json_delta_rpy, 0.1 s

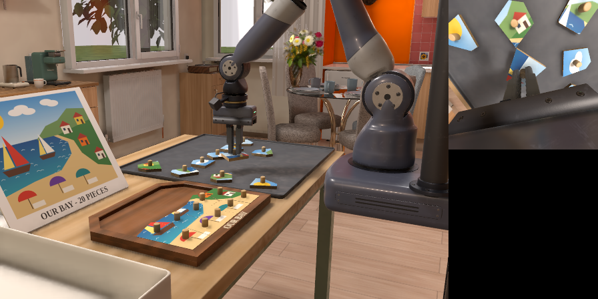R 446 33 69, -1 0 -100, 99 11 -1, 11. Base. Camera -79 1138 376, 44 -87 -24, -89 -45 0

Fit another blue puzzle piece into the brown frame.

{"arm": {"position": {"x": 0.1, "y": 26.6, "z": 2.8}, "rotation": {"roll": 0.3, "pitch": 0.2, "yaw": 2.4}, "grip": 0.00}}
